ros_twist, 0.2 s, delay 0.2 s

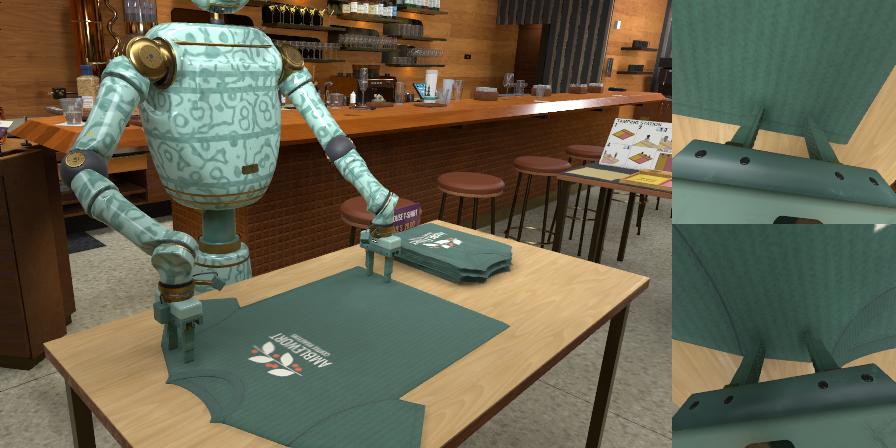R 383 -414 14, 0 -1 -100, 99 -12 0, 55. L 454 189 14, 0 0 -100, -99 12 0, 55. Base. Camera 1234 -977 597, -60 74 -30, 77 63 3

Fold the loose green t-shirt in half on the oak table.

right_twist: {linear: {x: 0.000, y: 0.000, z: 0.000}, angular: {x: 0.00, y: 0.00, z: 0.00}}
right_gripper: {position: 0.052}
left_twist: {linear: {x: 0.000, y: 0.000, z: -0.002}, angular: {x: 0.01, y: 0.02, z: 0.00}}
left_gripper: {position: 0.052}
cmd_vel: {linear: {x: 0.000, y: 0.000}, angular: {z: 0.00}}
